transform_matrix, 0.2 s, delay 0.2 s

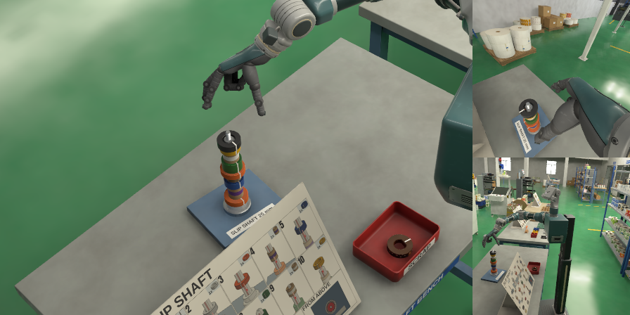R 572 -20 274, -11 49 -87, 98 22 -1, 96, tips 15 -12 123, 24 106 124, 6 106 125, -10 40 66, -22 39 60. Base. Camera -86 976 1396, 38 -57 -73, -87 -48 -8
matrix: -0.184 0.976 -0.114 0.572 0.845 0.216 0.488 -0.020 0.501 -0.006 -0.865 0.274; gripper: 0.096; thumb: 0.015 -0.012 0.123; index: 0.024 0.106 0.124; middle: 0.006 0.106 0.125; ring: -0.010 0.040 0.066; little: -0.022 0.039 0.060
base: 0.000 0.000 0.000

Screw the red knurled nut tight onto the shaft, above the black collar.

matrix: -0.332 0.930 -0.156 0.548 0.830 0.367 0.421 -0.036 0.449 0.010 -0.894 0.250; gripper: 0.075; thumb: 0.015 0.002 0.124; index: 0.024 0.089 0.126; middle: 0.006 0.092 0.126; little: -0.021 0.039 0.059
